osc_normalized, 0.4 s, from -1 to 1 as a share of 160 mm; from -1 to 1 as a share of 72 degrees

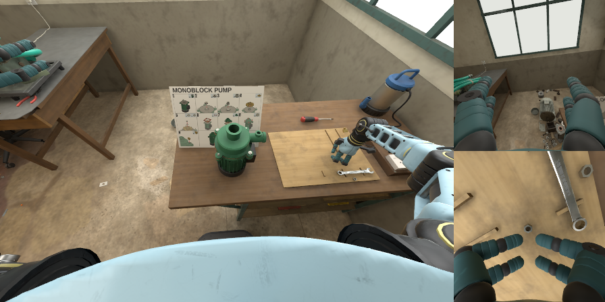R 452 -565 29, 0 0 -100, -88 48 1, 15, tips 19 -16 109, 19 16 109, -19 16 109, -19 -16 109. L 477 425 528, 100 4 -7, 3 -99 -14, 112, tips 19 66 131, 19 -66 131, -19 -66 131, -19 66 131. Base. Camera 121 -6 675, 53 -4 -84, -8 -100 0

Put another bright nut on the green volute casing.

[0.004, 0.002, -0.104, 0.000, -0.006, -0.007, 0.73, 0.000, 0.000, 0.000, 0.000, 0.000, 0.000, 0.000, 0.000, 0.000, 0.000, 0.000, 0.000, 0.000, 0.000, 0.000, 0.000, 0.000, 0.000, -1.00, 0.000, 0.000, 0.000, 0.000, 0.000, 0.000, 0.000, 0.000, 0.000, 0.000, 0.000, 0.000, 0.000, 0.000, 0.000]
